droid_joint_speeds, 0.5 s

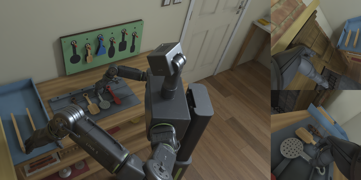R joints -20 41 23 107 67 -68 -39, 385 -408 72, 0 0 -100, 86 51 0, 29, tips 12 19 105, 20 60 105, 5 60 106, -8 34 56, -17 33 50. L joints 158 53 -131 96 107 -74 35, 505 291 547, 0 0 -100, -100 0 0, 81, tips 13 10 103, 18 -89 104, 3 -90 105, -11 -90 102, -24 -88 86. Torso joints 772. Base. Camera 281 711 1276, -8 -70 -71, -99 1 10

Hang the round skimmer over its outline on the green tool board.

[0.02, -0.05, -0.07, -0.11, -0.03, 0.09, -0.09, 0.64, 0.000, 0.000, 0.000, 0.000, 0.000, 0.000, 0.000, 0.000, 0.000, 0.000, 0.000, 0.000, 0.000, 0.000, 0.000, 0.00, 0.00, 0.00, 0.00, 0.00, 0.00, 0.00, 0.00, 0.000, 0.000, 0.000, 0.000, 0.000, 0.000, 0.000, 0.000, 0.000, 0.000, 0.000, 0.000, 0.000, 0.000, 0.000, 0.000, 0.000, 0.000, 0.000]
